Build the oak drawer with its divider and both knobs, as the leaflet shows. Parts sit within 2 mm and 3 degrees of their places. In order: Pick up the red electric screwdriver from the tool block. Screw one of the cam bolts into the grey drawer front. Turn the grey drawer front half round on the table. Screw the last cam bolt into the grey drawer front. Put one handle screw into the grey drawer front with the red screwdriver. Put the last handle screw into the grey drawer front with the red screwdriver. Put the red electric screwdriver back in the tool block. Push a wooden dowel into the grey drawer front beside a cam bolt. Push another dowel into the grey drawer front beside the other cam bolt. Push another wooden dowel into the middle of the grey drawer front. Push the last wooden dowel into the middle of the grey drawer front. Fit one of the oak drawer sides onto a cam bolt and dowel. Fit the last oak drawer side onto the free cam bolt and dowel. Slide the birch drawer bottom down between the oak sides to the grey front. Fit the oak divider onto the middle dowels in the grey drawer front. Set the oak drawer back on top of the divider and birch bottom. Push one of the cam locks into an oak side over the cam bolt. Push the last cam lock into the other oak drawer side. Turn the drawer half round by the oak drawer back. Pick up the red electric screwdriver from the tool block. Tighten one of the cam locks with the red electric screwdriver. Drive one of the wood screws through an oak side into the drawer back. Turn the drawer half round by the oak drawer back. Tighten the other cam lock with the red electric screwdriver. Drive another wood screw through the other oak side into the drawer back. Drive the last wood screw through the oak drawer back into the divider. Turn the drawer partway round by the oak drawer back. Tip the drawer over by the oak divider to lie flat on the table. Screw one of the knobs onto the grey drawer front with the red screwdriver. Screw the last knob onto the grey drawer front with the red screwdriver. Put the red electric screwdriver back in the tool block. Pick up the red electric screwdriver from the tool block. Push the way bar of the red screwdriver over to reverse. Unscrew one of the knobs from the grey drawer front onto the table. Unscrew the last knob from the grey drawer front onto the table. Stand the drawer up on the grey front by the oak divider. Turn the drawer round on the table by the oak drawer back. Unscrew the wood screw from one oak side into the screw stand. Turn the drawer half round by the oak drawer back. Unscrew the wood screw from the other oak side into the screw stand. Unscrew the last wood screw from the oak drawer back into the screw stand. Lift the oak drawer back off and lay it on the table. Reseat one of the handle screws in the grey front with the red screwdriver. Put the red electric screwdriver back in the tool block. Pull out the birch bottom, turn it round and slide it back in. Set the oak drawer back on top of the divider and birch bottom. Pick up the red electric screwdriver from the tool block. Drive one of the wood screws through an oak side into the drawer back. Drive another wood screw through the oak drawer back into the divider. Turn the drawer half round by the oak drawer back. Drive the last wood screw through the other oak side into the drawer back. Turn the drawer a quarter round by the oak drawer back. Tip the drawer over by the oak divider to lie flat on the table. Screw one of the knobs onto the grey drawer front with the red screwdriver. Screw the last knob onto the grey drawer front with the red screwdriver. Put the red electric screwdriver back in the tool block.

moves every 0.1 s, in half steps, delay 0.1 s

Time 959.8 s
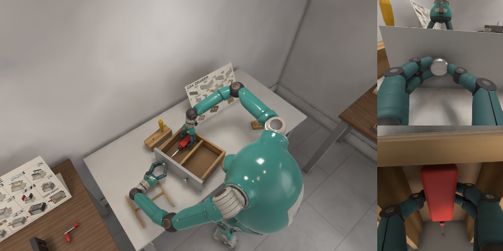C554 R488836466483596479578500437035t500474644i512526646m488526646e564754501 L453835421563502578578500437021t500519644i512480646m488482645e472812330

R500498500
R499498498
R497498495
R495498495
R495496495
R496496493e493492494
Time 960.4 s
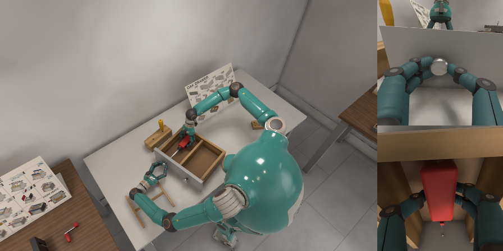C554 R488836465483596479578500437035t500474644i512526646m488526646e563754500 L453835421563502578578500437021t500519644i512480646m488482645e472812330

R496498493
R495498495
R497500495
R495498495
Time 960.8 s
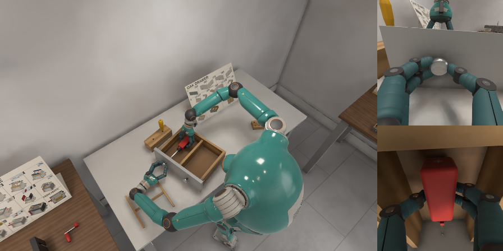C554 R487836464483596479578500437035t500474644i512526646m488526646e562754499 L453835421563502578578500437021t500519644i512480646m488482645e472812330

R495498495
R496496493
R500498500
hold
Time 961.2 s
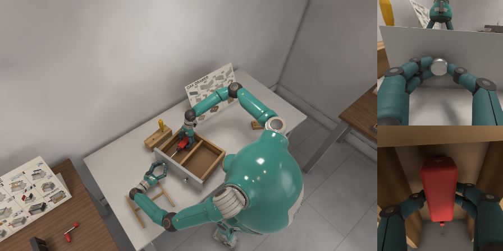C554 R486836463484596479578500437035t500474644i512526646m488526646e561754499 L453835421563502578578500437021t500519644i512480646m488482645e472812330

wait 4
R500496498
R497496495
R494496492
R492496490
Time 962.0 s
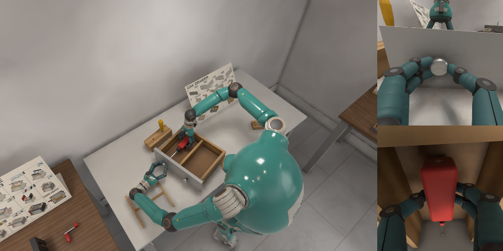C554 R486836463484596479578500437035t500474644i512526646m488526646e562754499 L453835421563502578578500437021t500519644i512480646m488482645e472812330

R492496490 Lt500475488
R494496490 Lt500471485i500524490m500520492
R496496491 Lt500470484i500526489m500521492
R496496493 Lt500471485i500524490m500520492
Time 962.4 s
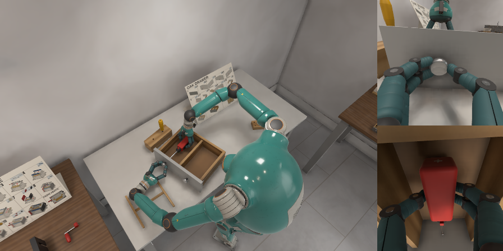C554 R486836462484596479578499437035t500474644i512526646m488526646e561754498 L453835421563502578578500437020t500519644i512480646m488482645e472812330

R494496490 Lt500468483i500527488m500523491
Lt500467481i500529487m500524490
R492496490
hold
R494496490
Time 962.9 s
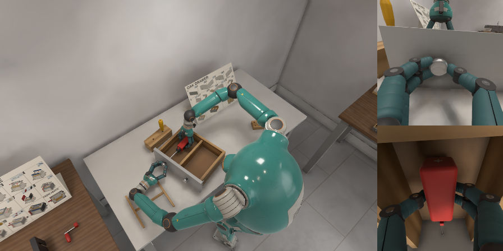C554 R486836462484597479577499437035t500474644i512526646m488526646e560754498 L453835421563502578578500437020t500518644i512480646m488482645e472811330

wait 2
R494496490
R491496486
R490496483
R488494483
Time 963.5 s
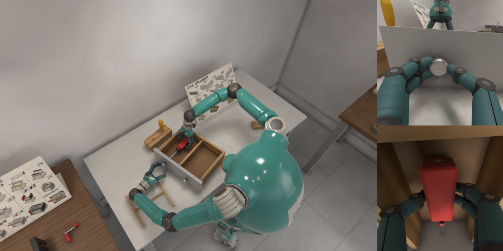C554 R485836462484597479577499437035t500474644i512526646m488526646e560754498 L453835421563502578578500437020t500518644i512480646m488482645e472811330

R488494483
R488494483
R488492483
R486492482t500543475i500464484m500465485
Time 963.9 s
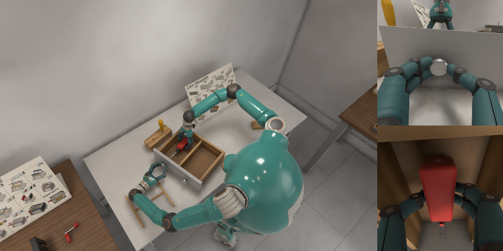C554 R485836461485597479577498437035t500474645i512526646m488526646e559754497 L452835420563502578578500437020t500518644i512480646m488482645e472811330

R486492480
hold
R486494480
hold
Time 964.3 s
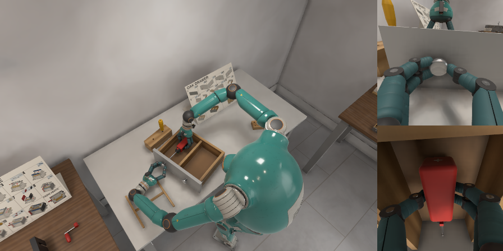C554 R485836461485597479577498437035t500474645i512526646m488526646e559754497 L452835420562502578578500438020t500518644i512480646m488482645e472811330

hold
R488492481
hold
hold
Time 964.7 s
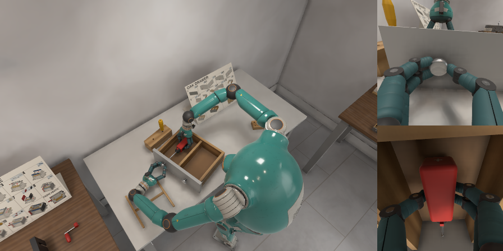C554 R484836461485597480577499437035t500474644i512526646m488526646e559754497 L452835420562502578578500438020t500518643i512480646m488482645e472811330

hold
hold
hold
Li500528487m500526488
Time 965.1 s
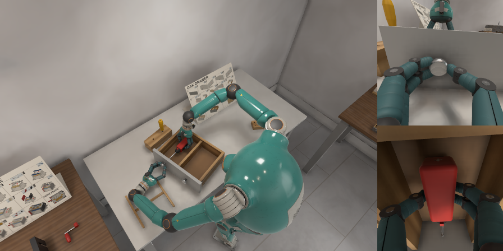C554 R484836461485597480577499437035t500474644i512526646m488526646e559754497 L452835420562502578578500438020t500518643i512480646m488482645e472811330

hold
hold
hold
hold
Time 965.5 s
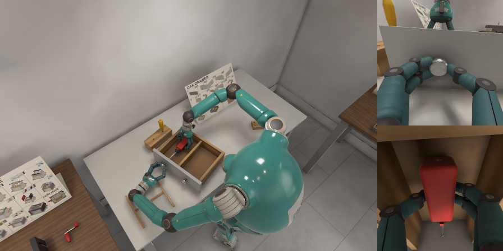C554 R484836461485597480577499437035t500474644i512526646m488526646e559754497 L452835420562502578578500438020t500518643i512480645m488482645e472811330

hold
hold
hold
hold
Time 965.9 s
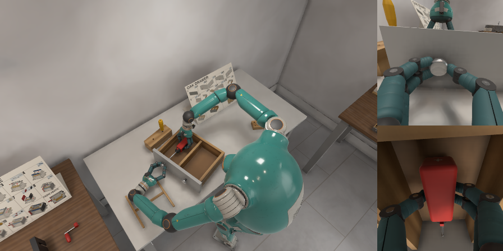C554 R484836461485597480577499437035t500474644i512526646m488526646e559754497 L452835419562502578578500438020t500518643i512480645m488482645e472811330

hold
hold
hold
hold
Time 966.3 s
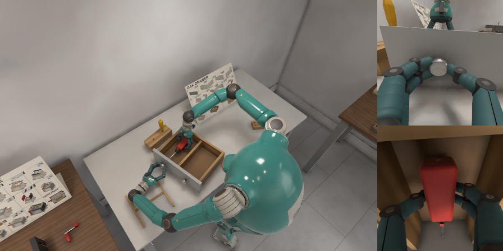C554 R484836461485597480577499437035t500474644i512526646m488526646e559754497 L451835419562502578578500438020t500518643i512480645m488482645e472811329

hold
hold
hold
hold
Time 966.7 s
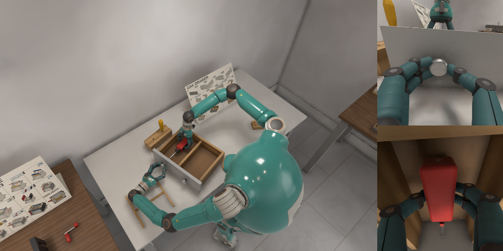C554 R484836461485597480577499437035t500474644i512526646m488526646e559754497 L451835419562502578578500438020t500518643i512480645m488482645e471811329

hold
R490492483
R492492484
R491492486
